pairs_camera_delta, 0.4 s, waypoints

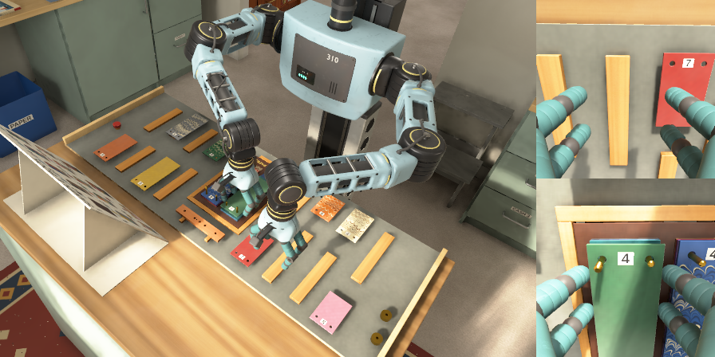R -73 57 1089, -6 70 71, -78 -48 40, 57, tips 19 -36 131, 19 37 131, -19 37 131, -19 -37 131. L 18 159 939, -6 69 72, -78 -48 40, 63, tips 19 40 131, 19 -39 131, -19 -39 131, -19 39 131. Base. Camera 862, 6 -70 -71

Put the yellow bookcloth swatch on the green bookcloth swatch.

R: position x=-13 y=-28 z=-21 rotation rx=+0.0 ry=+0.0 rz=+0.1 grip=+7 thumb thumb_x=+0 thumb_y=-4 thumb_z=+0 index index_x=+0 index_y=+3 index_z=+0 middle middle_x=+0 middle_y=+3 middle_z=+0 ring ring_x=+0 ring_y=-3 ring_z=+0 | L: position x=+0 y=+0 z=+0 grip=+1 thumb thumb_x=+0 thumb_y=+0 thumb_z=+0 index index_x=+0 index_y=+0 index_z=+0 middle middle_x=+0 middle_y=+0 middle_z=+0 ring ring_x=+0 ring_y=+0 ring_z=+0 | base forward=+0 left=+0 turn_left=+0.0
